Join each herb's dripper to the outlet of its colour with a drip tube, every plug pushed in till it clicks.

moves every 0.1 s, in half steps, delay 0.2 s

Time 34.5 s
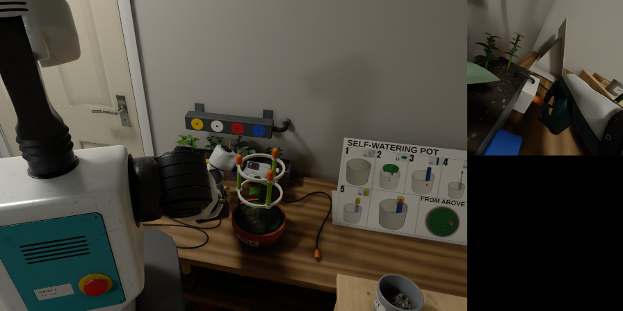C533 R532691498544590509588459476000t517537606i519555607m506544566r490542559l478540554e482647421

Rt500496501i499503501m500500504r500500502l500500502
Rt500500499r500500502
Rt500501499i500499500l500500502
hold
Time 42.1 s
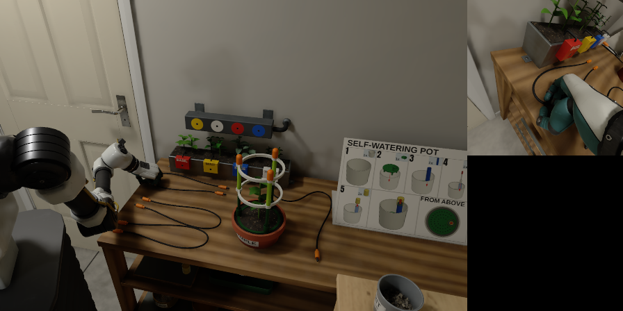C533 R413705519494598520596500529004t518531606i519558608m507543574r490540566l479539560e402661421

Ri501495500
Rt500501500i501495499
Rt500498500i501495499
Rt500502499i500498498m500500499r500500499
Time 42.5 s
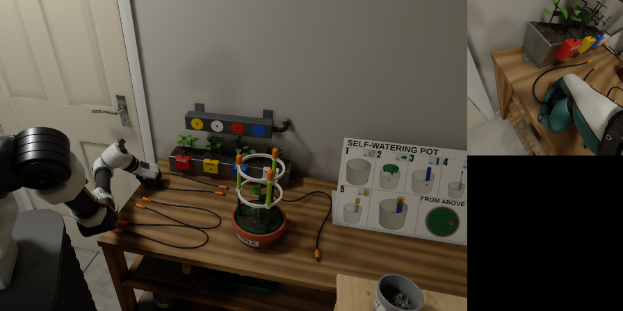C533 R413705519494598520596500529000t518536606i519552608m507543574r490540566l479539560e402661421

Rt500504499i500497498m500500497r500500497l500500498
hold
Rm500500497r500500497l501500497
Rm500500497r500500497
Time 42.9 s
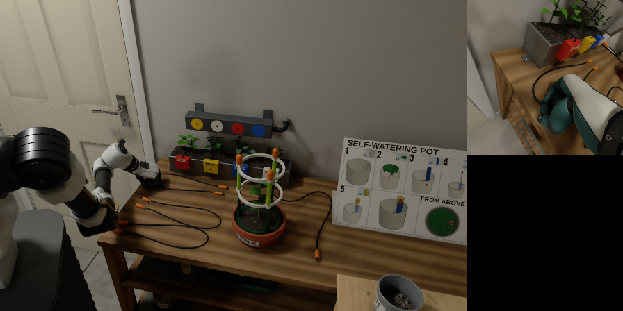C533 R413705519494598520596500530000t518535606i519551608m507543573r490540565l479539559e402661421

Rm500500497l500500498
Rm500500497r500501498l500501498
R498494499
R498490499r500501499
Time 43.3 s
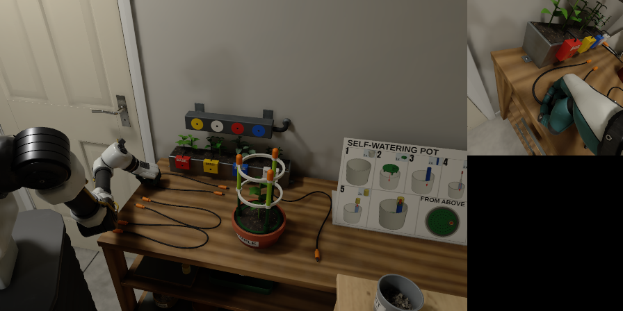C533 R413705519494598520596500530000t518536606i519551608m507543569r490540562l479539556e402661421

R500484497r500501499
R498478496t500504498
R500476494l500500499
R498474496i501496497
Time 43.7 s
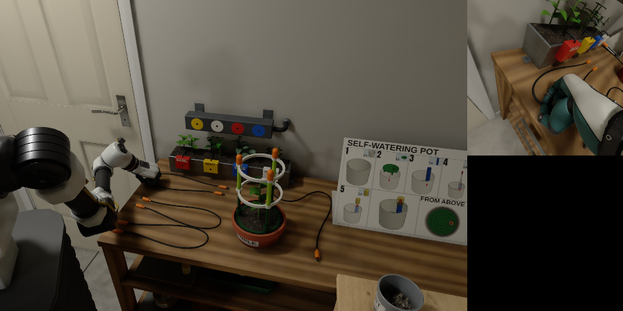C533 R413704519494598520596500530000t518536607i519551608m507544567r490541560l479540555e402661421

R500474497m500501499r499501499
R500474497
R498480496
R498488496m500500499r500500499l500501499
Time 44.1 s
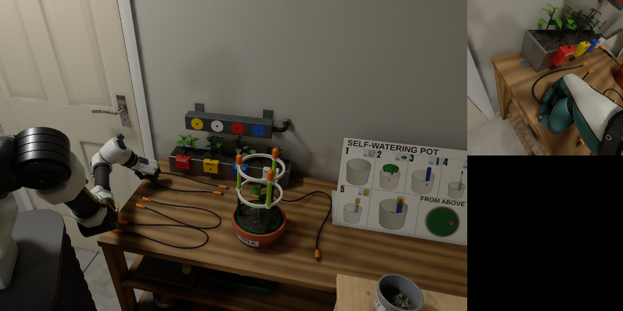C533 R413699518494598520596500529000t518536606i519551608m507544567r490542560l479540554e402661421

Rt500505498i501495497
Rm500500499r500500499
Rm500500499
Rr500501499
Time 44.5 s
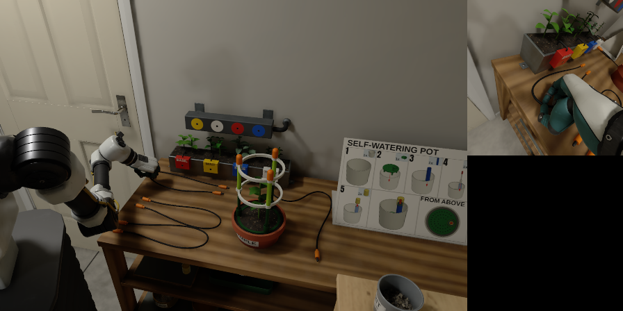C533 R413697518494598520596500529000t518536606i519551608m507544566r490542559l478541553e402661421

Rm500500499l501500499
R500492494500498500500
R502474486496492499500m500500499r500500499l500500499
R506456474493484496500t500505497i501494496
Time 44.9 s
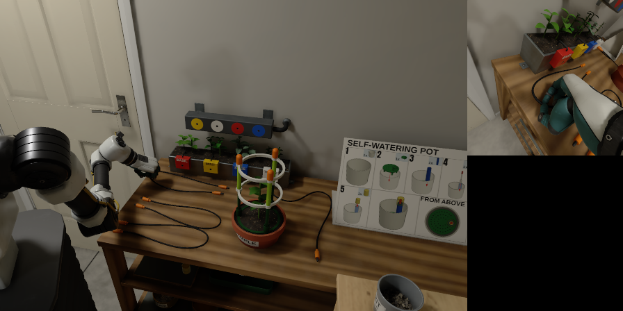C533 R413697518494598520596500530000t518536607i519551608m507544565r490543558l478541552e402661421

R511442462490478494500m500501499r500500499
R513436451485474493500t500506497
R517434441484472491500m500500499r500501499l500501499
R518438433482470490500t500507497i501493496
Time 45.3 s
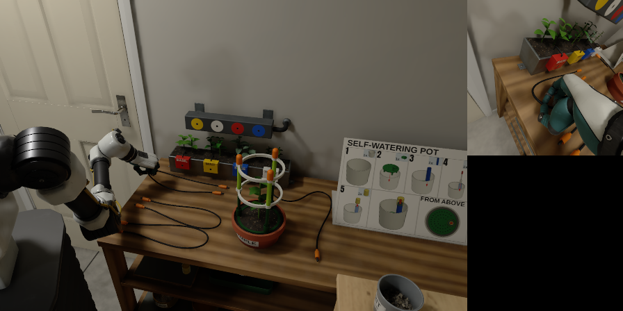C533 R414689513494599514592500539000t518536606i519551608m507545564r490543557l478541552e405662419

R520446428482472490500i501493495
R521452420484472489500
R519462416483472486500
R517472412483472486500
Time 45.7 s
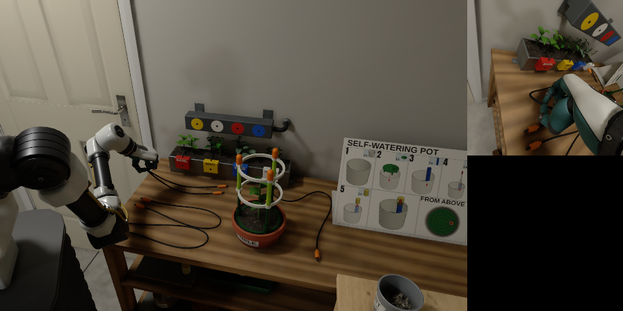C533 R418677499499600501582500558000t518536607i519551608m507545563r490543556l478542551e412664413

R516484411486476488500
R514492407491478489500
R508504407492480491500
R506516407492482493500
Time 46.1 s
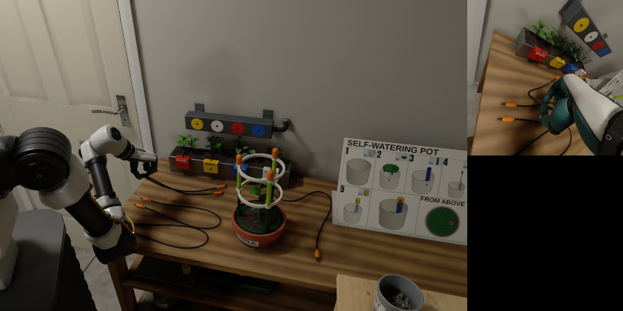C533 R423671480509599491568500573000t518536607i519551608m507545563r490543556l478542551e420666402

R500530413493486499500
R495540422493488505500
R491548434493490508500
R487552447492492509500
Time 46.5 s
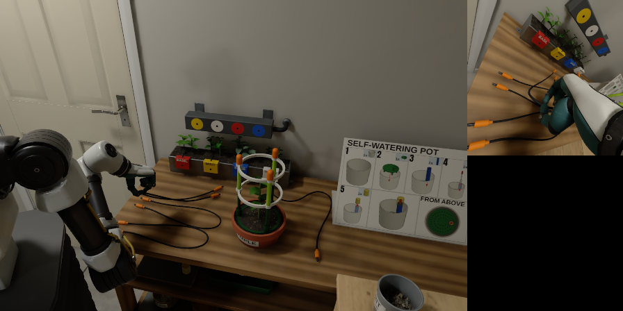C533 R425675461515598488558501581000t518536607i519551608m507545563r490543556l478542551e424667381

R486550464492494509500
R487542475495496509500
R491522489
R495506496
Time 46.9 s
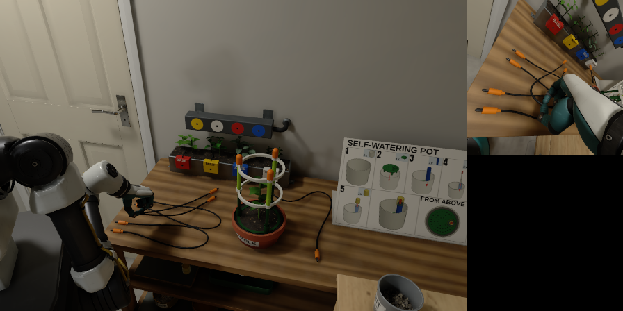C533 R423686449510598484552509585000t518536607i519551608m507545563r490543556l478542551e425665364

hold
hold
hold
hold
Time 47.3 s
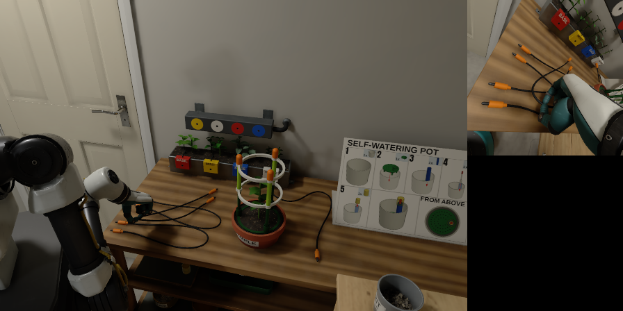C533 R422689447507598483551511585000t518536607i519551608m507545563r490543556l478542551e425664361

R496498505
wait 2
R496500502
R497508500
R497518497500500503500
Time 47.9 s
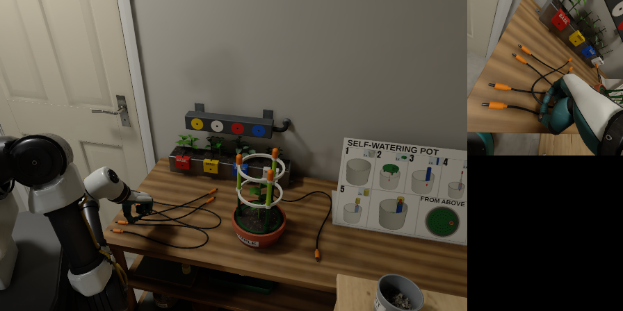C533 R422689448507598483551511585000t518536607i519551608m507545563r490543556l478542551e425664361

R497528497502502507500
R497532497501502508500
R497532497501502508500
R496530499502502507500
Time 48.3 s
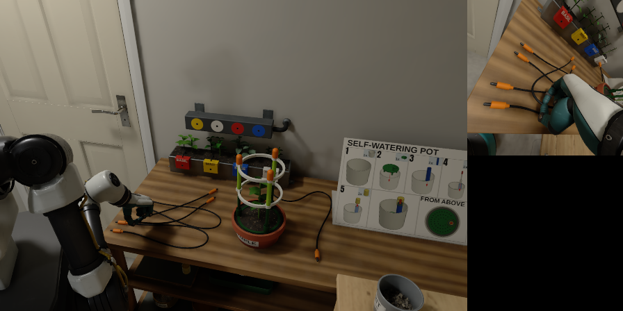C533 R421693447505599484552511585000t518536607i519551608m507545563r490543556l478542551e427663360

R497526497502502504500
R496520499500500503500
R496512499500500503500t500504498i501498497m500500502r500499502l501499502
Rt500497499i500507499m499500504r500499503l501499503
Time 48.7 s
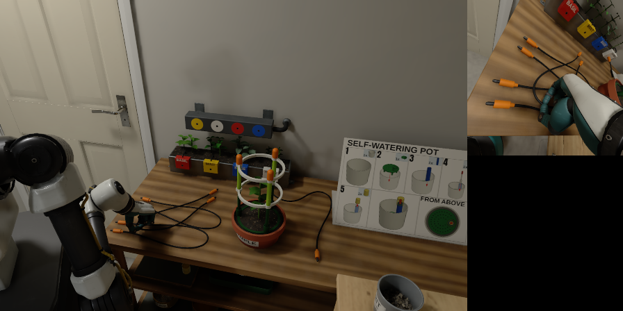C533 R421700447500599485552513584000t518536607i519551608m507545563r490543556l478542551e429661357

Rt500492501i499513499m499498508r500498508l501497506
Rt499491501i498514500m500499509r500498507l501498506
Rt499495500i498508500
Rt500498500r500499503
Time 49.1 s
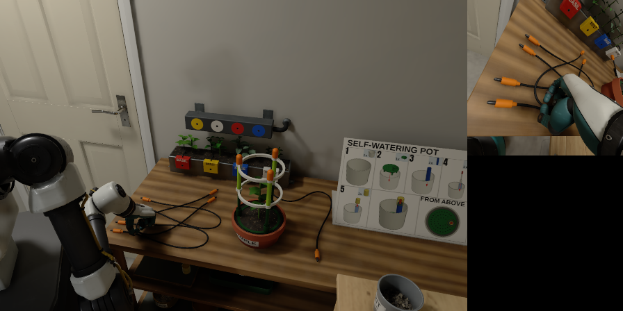C533 R421702447498599485552514584002t518534606i519558607m506544567r490542560l478540554e430661356

Rl500500502
Rr500500501
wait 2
R497482500
R499466502
